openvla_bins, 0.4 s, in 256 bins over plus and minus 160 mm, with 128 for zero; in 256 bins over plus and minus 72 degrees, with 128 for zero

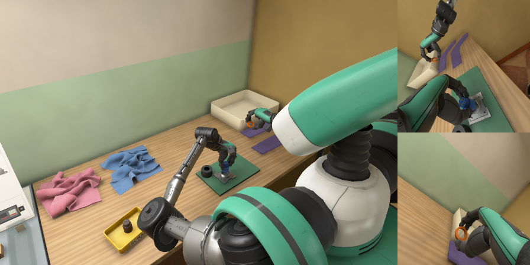R 259 -42 1160, -30 44 85, -48 -84 26, 28, tips 15 25 124, 24 68 125, 7 68 124, -10 43 56, -22 42 51. L 115 132 979, 1 83 56, -73 39 -56, 23, tips 15 -24 125, 23 -61 125, 7 -62 125, -10 -42 56, -22 -42 51. Base. Camera 1530, -2 -83 -55

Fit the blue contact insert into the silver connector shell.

128 128 128 128 128 128 33 128 128 128 128 128 128 128 128 128 128 128 128 128 128 128 128 131 130 130 128 131 21 128 128 128 128 128 128 128 128 128 128 128 128 128 128 128 128 128 128
